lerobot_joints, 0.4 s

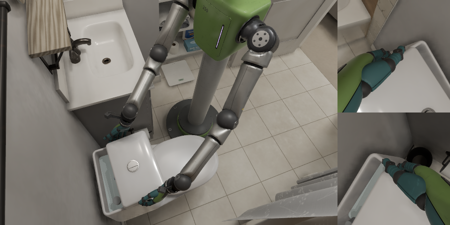R joints 48 -13 -35 33 3 -50 145, 731 65 319, 58 63 -52, 12 -70 -71, 18, tips 69 88 87, 30 118 116, 6 124 124, -17 113 120, -43 100 102. L joints 42 21 -8 35 56 -47 47, 731 326 317, 33 -80 -50, -60 -58 55, 19, tips 69 -87 86, 30 -117 117, 5 -126 123, -19 -117 118, -43 -100 102. Camera 759 495 1364, -31 -36 -88, -79 61 3
{"right_j1.pos": 47.8, "right_j2.pos": -13.1, "right_j3.pos": -34.8, "right_j4.pos": 32.6, "right_j5.pos": 2.9, "right_j6.pos": -49.9, "right_j7.pos": 145.4, "right_grip.pos": 19, "right_thumb_x.pos": 68.8, "right_thumb_y.pos": 87.7, "right_thumb_z.pos": 86.6, "right_index_x.pos": 30.2, "right_index_y.pos": 117.7, "right_index_z.pos": 116.4, "right_middle_x.pos": 5.6, "right_middle_y.pos": 123.9, "right_middle_z.pos": 124.4, "right_ring_x.pos": -17.4, "right_ring_y.pos": 113.4, "right_ring_z.pos": 119.8, "right_little_x.pos": -42.7, "right_little_y.pos": 99.9, "right_little_z.pos": 101.6, "left_j1.pos": 41.8, "left_j2.pos": 20.7, "left_j3.pos": -7.9, "left_j4.pos": 35.4, "left_j5.pos": 56.3, "left_j6.pos": -47.0, "left_j7.pos": 46.8, "left_grip.pos": 20, "left_thumb_x.pos": 68.6, "left_thumb_y.pos": -87.3, "left_thumb_z.pos": 86.3, "left_index_x.pos": 30.0, "left_index_y.pos": -116.8, "left_index_z.pos": 116.6, "left_middle_x.pos": 5.2, "left_middle_y.pos": -126.0, "left_middle_z.pos": 122.9, "left_ring_x.pos": -18.7, "left_ring_y.pos": -116.7, "left_ring_z.pos": 118.3, "left_little_x.pos": -43.1, "left_little_y.pos": -99.5, "left_little_z.pos": 102.0}

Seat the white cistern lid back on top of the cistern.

{"right_j1.pos": 48.5, "right_j2.pos": -14.1, "right_j3.pos": -34.1, "right_j4.pos": 31.9, "right_j5.pos": 4.5, "right_j6.pos": -48.6, "right_j7.pos": 144.9, "right_grip.pos": 3, "right_thumb_x.pos": 69.0, "right_thumb_y.pos": 87.5, "right_thumb_z.pos": 86.7, "right_index_x.pos": 23.2, "right_index_y.pos": 84.7, "right_index_z.pos": 124.4, "right_middle_x.pos": 5.5, "right_middle_y.pos": 124.3, "right_middle_z.pos": 124.4, "right_ring_x.pos": -21.5, "right_ring_y.pos": 120.6, "right_ring_z.pos": 117.0, "right_little_x.pos": -39.3, "right_little_y.pos": 86.5, "right_little_z.pos": 106.6, "left_j1.pos": 42.2, "left_j2.pos": 19.9, "left_j3.pos": -7.6, "left_j4.pos": 35.3, "left_j5.pos": 57.9, "left_j6.pos": -47.8, "left_j7.pos": 45.4, "left_grip.pos": 3, "left_thumb_x.pos": 68.7, "left_thumb_y.pos": -87.3, "left_thumb_z.pos": 86.2, "left_index_x.pos": 30.2, "left_index_y.pos": -111.9, "left_index_z.pos": 118.6, "left_middle_x.pos": 7.9, "left_middle_y.pos": -89.0, "left_middle_z.pos": 132.0, "left_ring_x.pos": -18.2, "left_ring_y.pos": -115.5, "left_ring_z.pos": 119.1, "left_little_x.pos": -38.3, "left_little_y.pos": -90.8, "left_little_z.pos": 105.9}
